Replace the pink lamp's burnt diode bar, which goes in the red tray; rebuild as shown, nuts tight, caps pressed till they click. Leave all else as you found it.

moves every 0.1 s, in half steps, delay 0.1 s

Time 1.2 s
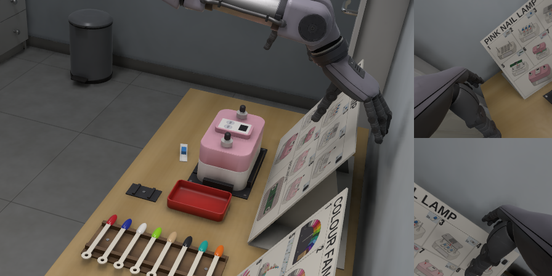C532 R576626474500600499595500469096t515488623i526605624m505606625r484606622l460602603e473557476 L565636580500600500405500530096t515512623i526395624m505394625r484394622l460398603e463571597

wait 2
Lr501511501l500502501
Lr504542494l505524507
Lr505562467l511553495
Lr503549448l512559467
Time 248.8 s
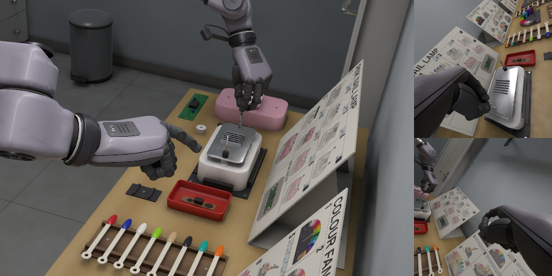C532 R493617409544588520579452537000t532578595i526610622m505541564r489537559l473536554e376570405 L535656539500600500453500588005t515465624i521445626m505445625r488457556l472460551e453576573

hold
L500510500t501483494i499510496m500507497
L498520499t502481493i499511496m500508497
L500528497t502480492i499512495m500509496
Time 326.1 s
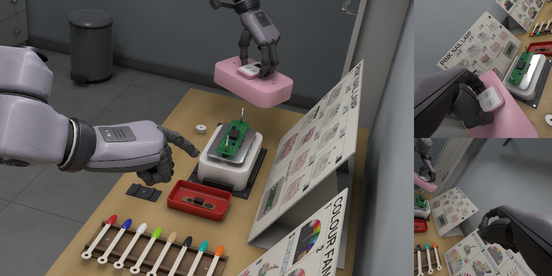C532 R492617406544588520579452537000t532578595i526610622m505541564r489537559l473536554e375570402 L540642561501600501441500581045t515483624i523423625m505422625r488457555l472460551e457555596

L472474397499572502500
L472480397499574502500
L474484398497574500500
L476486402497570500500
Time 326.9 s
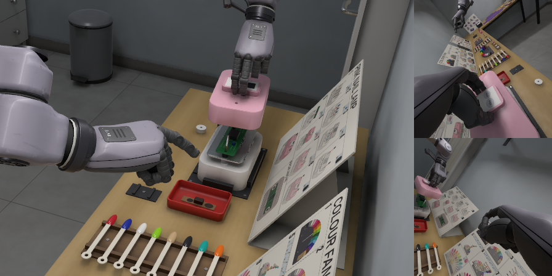C532 R492617406544588520579452537000t532578595i526610622m505541564r489537559l473536554e375570402 L530639524500600500527500596045t515483624i523423625m505422625r488457555l472460551e462577567

L496554488
L501556496
L501544498
L500528500
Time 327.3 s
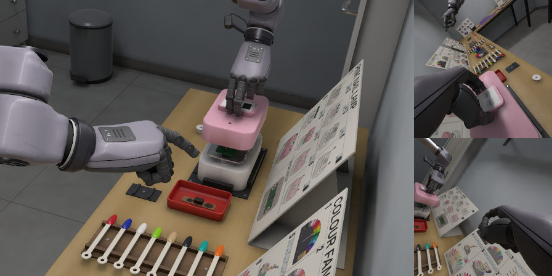C532 R492617406544588520579452537000t532578595i526610622m505541564r489537559l473536554e375570402 L530649523500600499529501596045t515483624i523423625m505422625r488457555l472460551e464580559

L499518502
L500510500
L501504498
L501502498
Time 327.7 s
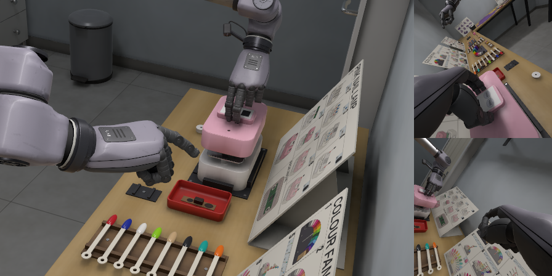C532 R492617406544588520579452537000t532578595i526610622m505541564r489537559l473536554e375570402 L530652523500600499529501596045t515483624i523423625m505422625r488457555l472460551e464581557

hold
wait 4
L500502503502500501500
L500506503
L500508500502500501500
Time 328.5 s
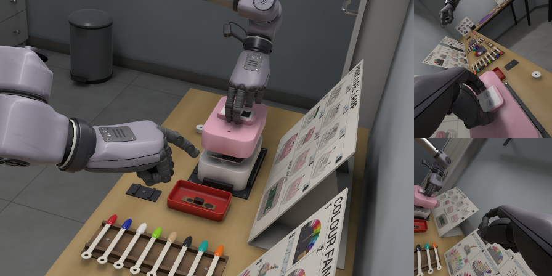C532 R492617406544588520579452537000t532578595i526610622m505541564r489537559l473536554e375570402 L530653523499600500529500596045t515483624i523423625m505422625r488457555l472460551e465581557

L500510500
L500508500
L500508500t505464489m500519494l500499500
L500508500
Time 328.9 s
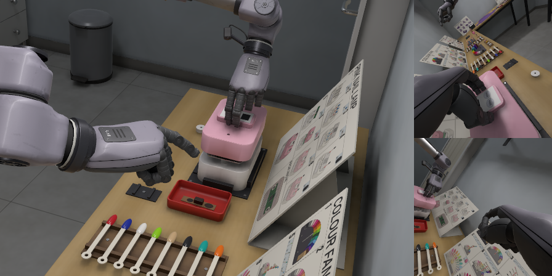C532 R492617406544588520579452537000t532578595i526610622m505541564r489537559l473536554e375570402 L530654523499600501529500596045t515483624i523423625m505422625r488457555l472460551e465581555

L500506500
L500504500
hold
hold
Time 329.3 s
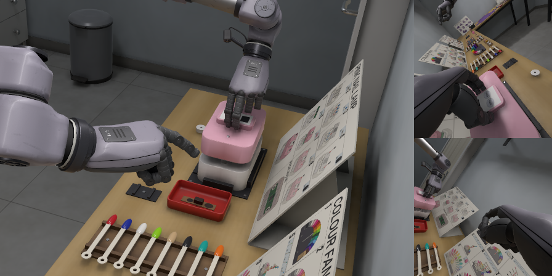C532 R492617406544588520579452537000t532578595i526610622m505541564r489537559l473536554e375570402 L530656523499600501529500596045t515483624i523423625m505423625r488457555l472459551e465582555

hold
L500512500
L500524500
L500526500
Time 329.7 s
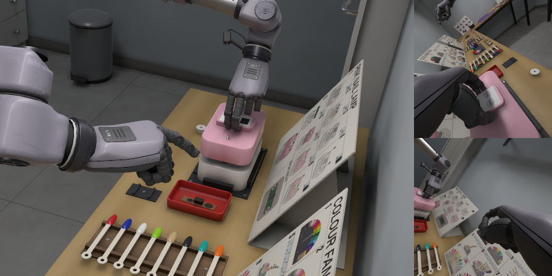C532 R492617406544588520579452537000t532578595i526610622m505541564r489537559l473536554e375570402 L530659523499600500529500596045t515483624i523423625m505423625r488457555l472459551e466582554

L500522500
L500512500
hold
hold
Lt502481497i499510499m500510498
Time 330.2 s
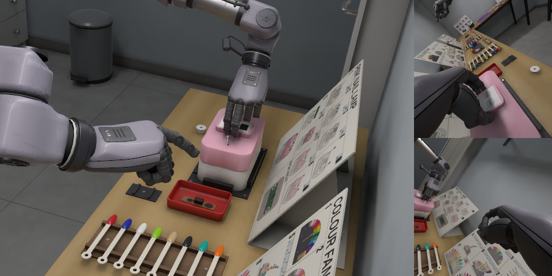C532 R492617406544588520579452537000t532578595i526610622m505541564r489537559l473536554e375570402 L530661523499600500529500596045t515483624i523423625m505423625r488457555l472459551e467582552

Lt500499500i500500501m500501500
Lt500501500i500499500m500499500
hold
Lt500500499i500499500m500499500
Li500499500m500499500
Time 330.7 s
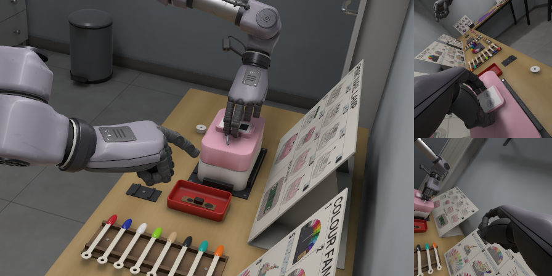C532 R492617406544588520579452537000t532578595i526610622m505541564r489537559l473536554e375570402 L530661523499600500529500596049t515486624i523421625m505421625r488457555l472459551e467582552

Lt500504500i501495500m500495500r500500501
Lt500508500i501490500m500490500r500502505l500502504
Lt500507500i501489499m500489500r500503506l500501504
Li501490499m500490500r500502507l500501504
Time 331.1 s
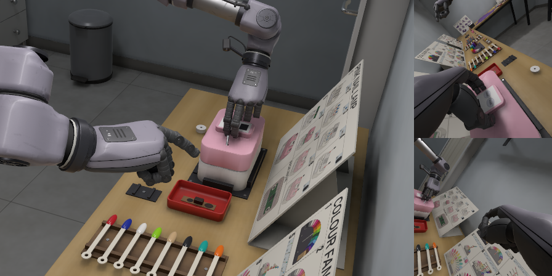C532 R492617406544588520579452537000t532578595i526610622m505541564r489537559l473536554e375570402 L530661523499600500529500596061t515491624i524415625m505415625r488459558l472461553e467582553

Lt500500501r500501505l500501504
Li500501501m500496501r500500504l500501504
Li499506501m500503501l500501503
Lt500493500
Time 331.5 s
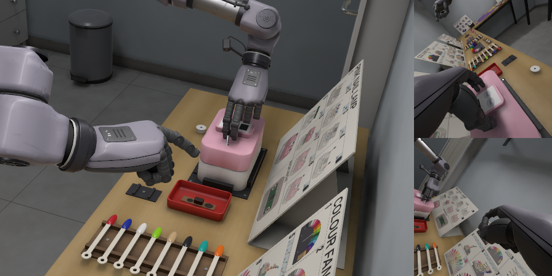C532 R492617406544588520579452537000t532578595i526610622m505541564r489537559l473536554e375570402 L530661523499600501529500596068t516493625i524409625m505409625r489460565l473462558e467582552

Lt500481498i499510500m500510500r500500498l500500499
Lt502468494i499514499m500515498r500500497l500500497
Lt502469493i499517498m500518497r500500497
Lt502477495m500511499r500500497l500500498
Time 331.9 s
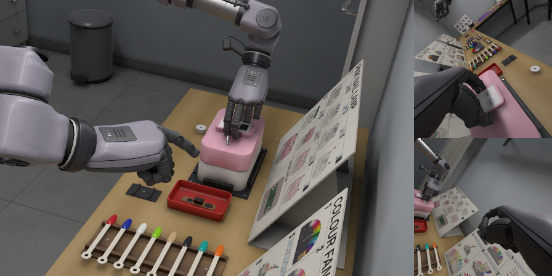C532 R492617406544588520579452537000t532578595i526610622m505541564r489537559l473536554e375570402 L530661523499600500529500596046t515481624i524419625m505419624r489460563l473462557e467582553

L498504499t501487498i499509499m500506500r500500497l500500498
L499504502t501491499i500506500m500504500r500500497l500500498
Lt500494499i500504500m500502500r500499497l500500498
L499504504t500496499i500503500m500501500l500499498
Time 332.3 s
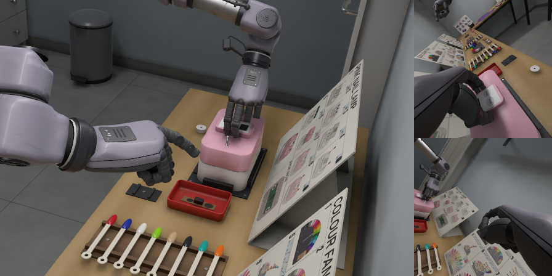C532 R492617406544588520579452537000t532578595i526610622m505541564r489537559l473536554e375570402 L530661523499600500529500596047t515482624i524419625m505419625r489460559l473462554e467582553

Lt500497500i500503500r500499499
Lt500498500i500502500m500500501r500499500
L500502503t500499500r500500502l500500501
Lt501499500r500500503l500500502
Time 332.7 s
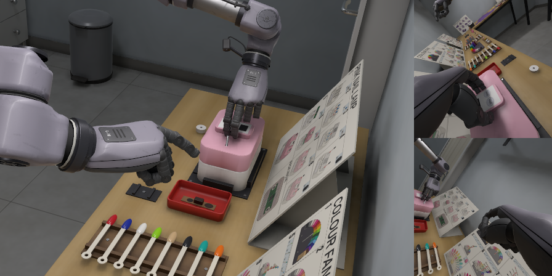C532 R492617406544588520579452537000t532578595i526610622m505541564r489537559l473536554e375570402 L530661524499600500529500596049t515483624i524419625m505418625r488458558l473461553e467582553

Lr500501503l500501503
Li500501500r500501503
Lt500499500l500501502
hold
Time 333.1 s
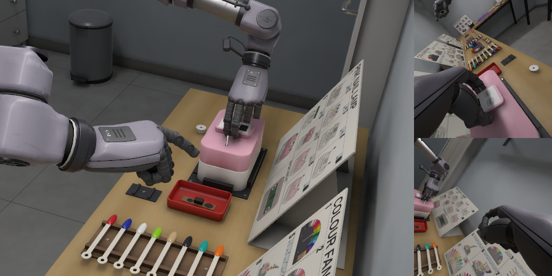C532 R492617406544588520579452537000t532578595i526610622m505541564r489537559l473536554e375570402 L530661524499600501529500596051t515484624i524418626m505418626r489460562l473462557e468582553

Lr500500501l500500501
Ll500500501
Lt500499500i500501500
Lt500499500i500499500r500500499l500500499
Lt500501500m500499500l500500499
Li500499500
Lt500502500i500499500m500498500
Lt500502500i500498500m500498500
Lt500506500i500495500m500494500r500500501
Lt500509500i501493500m500492500r500500502l500500502
Li500496500r500500503
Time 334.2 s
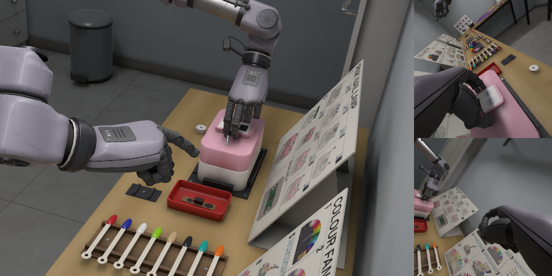C532 R492617406544588520579452537000t532578595i526610622m505541564r489537559l473536554e375570402 L530661524499600501529500596065t515492625i524411626m505411626r489460564l473462558e468582553

Li500499500l500500502
hold
Lr500500501l500500501
Lm500500499
L500498500m500501500
L500496500
L500496500m500502500
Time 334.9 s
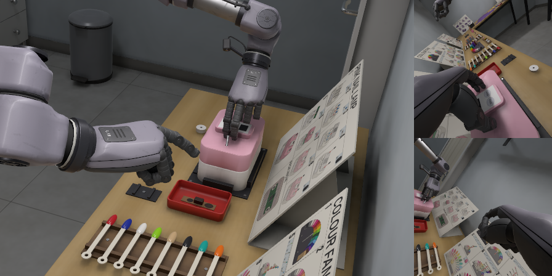C532 R492617406544588520579452537000t532578595i526610622m505541564r489537559l473536554e375570402 L530661524499600501529500596069t515494624i524411626m505409625r489460566l473462559e467582553

Lm500502500
hold
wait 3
L500498500
hold
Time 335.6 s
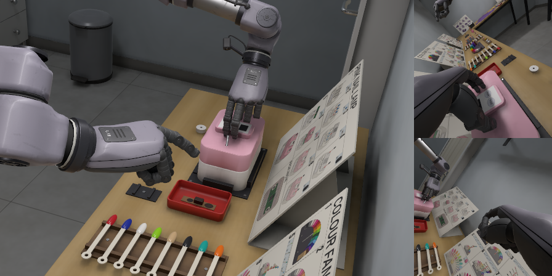C532 R492617406544588520579452537000t532578595i526610622m505541564r489537559l473536554e375570402 L530660524499600501529500596068t515494624i524411626m505411625r489460566l473462559e467582553

hold
hold
L500490500
L500478500
L500466500
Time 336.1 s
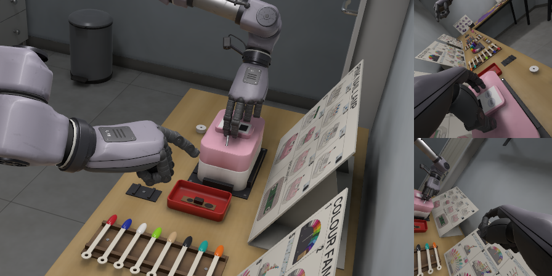C532 R492617406544588520579452537000t532578595i526610622m505541564r489537559l473536554e375570402 L530659524499600501529500596068t515494624i524411626m505411625r489460566l473462559e466582554

L500460500
L500462500
L499472502
L500484500
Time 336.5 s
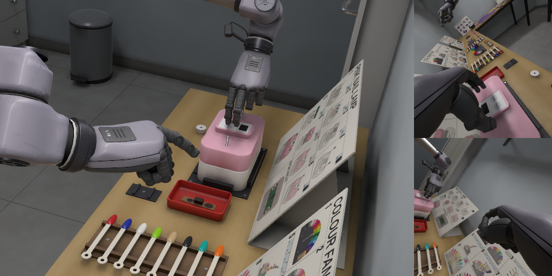C532 R492617406544588520579452537000t532578595i526610622m505541564r489537559l473536554e375570402 L530650524499600501529499596068t515494624i524411626m505411625r489460566l473462559e465580558

hold
hold
hold
B500498500
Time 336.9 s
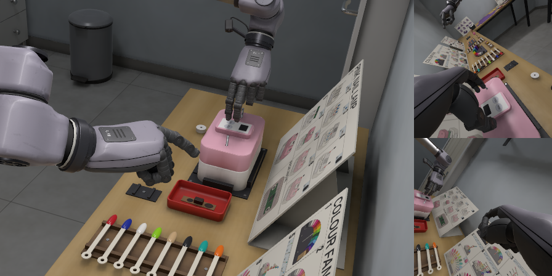C532 R492617406544588520579452537000t532578595i526610622m505541564r489537559l473536554e375570402 L530650524499600501529500596068t515494624i524411626m505411625r489460566l473462559e465580558

B500490500
B500475500
B500460500
B501452500
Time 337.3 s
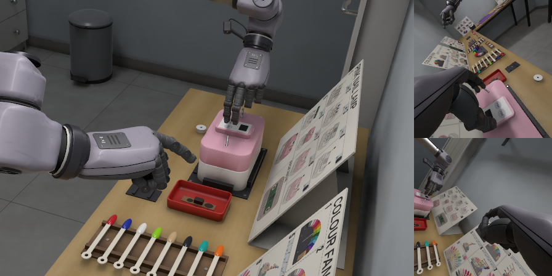C532 R488617395544588520579452537000t532578595i526610622m505541564r489537559l473536554e372570393 L526650513499600500529500596068t515494624i524411626m505411625r489460566l473462559e462580550

B501453500
B500462500
B500478500
hold
